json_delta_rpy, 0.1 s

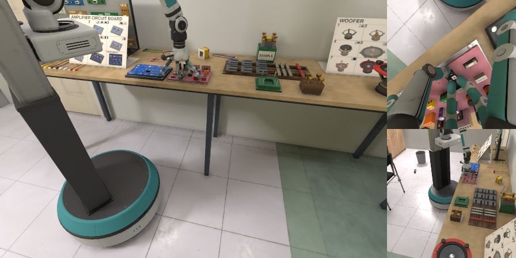R 534 -98 808, -1 0 -100, 83 56 0, 19, tips 0 -17 148, 110 -35 132, 10 14 148, -11 14 147, -113 -36 129. Base. Camera -81 -889 1239, 52 58 -63, 74 -67 -1

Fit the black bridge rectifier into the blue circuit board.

{"arm": {"grip": 0.02, "index": {"index_x": -2.0, "index_y": 0.0, "index_z": 2.0}, "little": {"little_x": 1.0, "little_y": 1.0, "little_z": 1.0}}}
